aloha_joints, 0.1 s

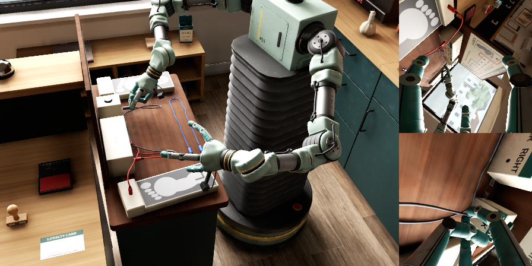R joints 81 40 -104 106 60 -75 123, 600 -187 41, 59 2 -80, 77 -31 56, 18, tips 0 28 102, 10 6 147, -10 6 147. L joints 50 48 -26 73 -86 80 -20, 630 284 231, 44 -85 -28, 86 30 42, 142, tips 0 82 147, 71 -41 147, -71 -41 147. Torso joints 409. Base. Camera 1048 1059 1122, -38 -62 -68, -87 50 3
[0.865, 0.834, -0.454, 1.269, -1.507, 1.400, -0.354, 1.00, 0.000, 0.082, 0.147, 0.071, -0.041, 0.147, -0.071, -0.041, 0.147, 1.409, 0.698, -1.809, 1.858, 1.044, -1.301, 2.140, 0.13, 0.000, 0.028, 0.102, 0.010, 0.006, 0.147, -0.010, 0.006, 0.147, 0.409, 0.000, 0.000, 0.000]

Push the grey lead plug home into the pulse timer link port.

[0.865, 0.834, -0.454, 1.269, -1.507, 1.400, -0.354, 1.00, 0.000, 0.082, 0.147, 0.071, -0.041, 0.147, -0.071, -0.041, 0.147, 1.409, 0.698, -1.809, 1.858, 1.044, -1.300, 2.140, 0.10, 0.000, 0.028, 0.102, 0.007, 0.004, 0.146, -0.006, 0.004, 0.146, 0.409, 0.000, 0.000, 0.000]
